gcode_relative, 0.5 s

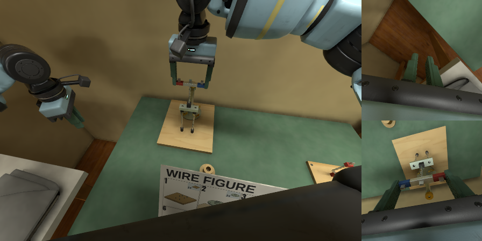R 538 -102 277, 0 0 -100, 35 94 0, 87. L 538 281 162, -1 0 -100, -99 -17 1, 17. Base. Head -10 52. Camera 202 -13 528, 61 -11 -79, -17 -98 0

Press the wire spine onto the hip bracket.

T1 G91 G1 X-0.2 Y0.0 Z-10.4 A0.0 B0.0 C0.0 S76.8
